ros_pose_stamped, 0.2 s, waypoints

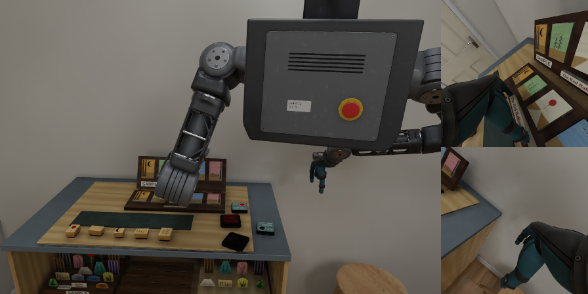R 394 -60 123, -1 0 -100, 94 34 -1, 53, tips 15 0 124, 15 93 125, 6 44 74, -10 40 66. L 250 495 68, 0 1 -100, 19 -98 -1, 59, tips 15 3 125, 14 -97 126, 6 -45 63, -10 -42 56. Base. Camera -770 50 652, 92 22 -33, 24 -97 2
right_pose: {position: {x: 0.3937, y: -0.0603, z: 0.1228}, orientation: {x: -0.576, y: -0.817, z: 0.002, w: 0.006}}
right_gripper: {position: 0.0532}
right_thumb: {thumb_x: 0.0152, thumb_y: 0.0002, thumb_z: 0.1245}
right_index: {index_x: 0.0152, index_y: 0.0933, index_z: 0.1253}
right_middle: {middle_x: 0.0063, middle_y: 0.0436, middle_z: 0.0745}
right_ring: {ring_x: -0.0100, ring_y: 0.0405, ring_z: 0.0664}
left_pose: {position: {x: 0.2502, y: 0.4952, z: 0.0681}, orientation: {x: -0.995, y: -0.096, z: 0.002, w: 0.004}}
left_gripper: {position: 0.0589}
left_thumb: {thumb_x: 0.0152, thumb_y: 0.0029, thumb_z: 0.1249}
left_index: {index_x: 0.0145, index_y: -0.0974, index_z: 0.1259}
left_middle: {middle_x: 0.0063, middle_y: -0.0445, middle_z: 0.0632}
left_ring: {ring_x: -0.0099, ring_y: -0.0421, ring_z: 0.0563}
base: {forward: 0.0000, left: 0.0000, turn_left: 0.000}

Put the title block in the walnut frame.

right_pose: {position: {x: 0.3937, y: -0.0601, z: 0.1227}, orientation: {x: -0.576, y: -0.817, z: 0.002, w: 0.006}}
right_gripper: {position: 0.0533}
right_thumb: {thumb_x: 0.0151, thumb_y: -0.0001, thumb_z: 0.1245}
right_middle: {middle_x: 0.0063, middle_y: 0.0444, middle_z: 0.0743}
right_ring: {ring_x: -0.0100, ring_y: 0.0406, ring_z: 0.0664}
left_pose: {position: {x: 0.2529, y: 0.4804, z: 0.0591}, orientation: {x: -0.994, y: -0.109, z: 0.001, w: 0.003}}
left_gripper: {position: 0.0439}
left_thumb: {thumb_x: 0.0153, thumb_y: -0.0085, thumb_z: 0.1264}
left_index: {index_x: 0.0149, index_y: -0.0867, index_z: 0.1272}
left_middle: {middle_x: 0.0063, middle_y: -0.0446, middle_z: 0.0631}
left_ring: {ring_x: -0.0099, ring_y: -0.0413, ring_z: 0.0568}
